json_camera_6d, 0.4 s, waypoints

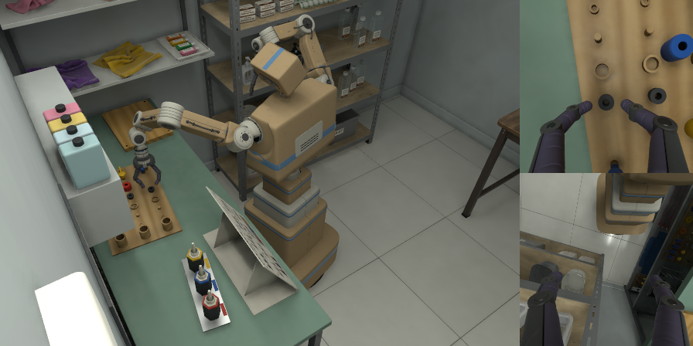R 7 -433 2177, 1 73 68, -68 50 -53, 126, tips 0 -74 146, 0 74 147. L -492 47 1927, 8 85 52, -93 25 -27, 42, tips 0 30 146, 0 -29 147. Base. Camera 1400, -1 -73 -68
{"right": {"position": [0.007, -0.433, 2.177], "rotation": [0.731, 0.460, -0.504, -0.682, 0.501, -0.533], "gripper": 0.126, "thumb": [0.000, -0.074, 0.146], "index": [0.000, 0.074, 0.147]}, "left": {"position": [-0.492, 0.047, 1.927], "rotation": [0.359, 0.456, -0.814, -0.930, 0.253, -0.268], "gripper": 0.042, "thumb": [0.000, 0.030, 0.146], "index": [0.000, -0.029, 0.147]}, "base": [0.000, 0.000, 0.000]}

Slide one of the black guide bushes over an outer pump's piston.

{"right": {"position": [0.007, -0.432, 2.177], "rotation": [0.731, 0.459, -0.505, -0.682, 0.501, -0.532], "gripper": 0.126, "thumb": [0.000, -0.074, 0.146], "index": [0.000, 0.074, 0.147]}, "left": {"position": [-0.493, 0.054, 1.934], "rotation": [0.354, 0.463, -0.813, -0.932, 0.249, -0.265], "gripper": 0.042, "thumb": [0.000, 0.030, 0.146], "index": [0.000, -0.029, 0.147]}, "base": [0.000, 0.000, 0.000]}
